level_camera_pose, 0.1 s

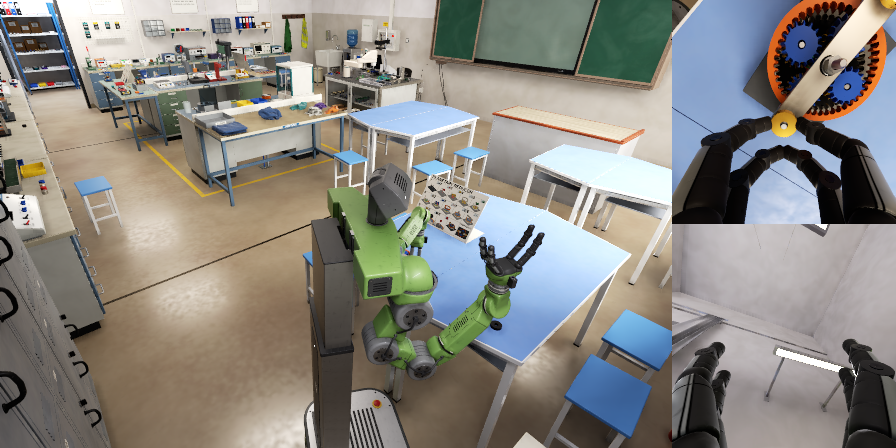R 464 539 825, -7 -99 -10, -96 9 -28, 126, tips 18 -74 147, 18 74 147, -18 74 147, -18 -74 147. L 414 1149 1574, 1 100 0, 25 0 97, 21, tips 19 18 145, 18 -19 145, -18 -5 145, -18 5 145. Base. Camera 1233, 0 51 86, 100 0 0
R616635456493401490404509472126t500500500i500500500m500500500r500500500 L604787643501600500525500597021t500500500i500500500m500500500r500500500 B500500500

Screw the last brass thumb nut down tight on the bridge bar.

L603787642500600499554500584006t499472485i502540476m500537471r500462471
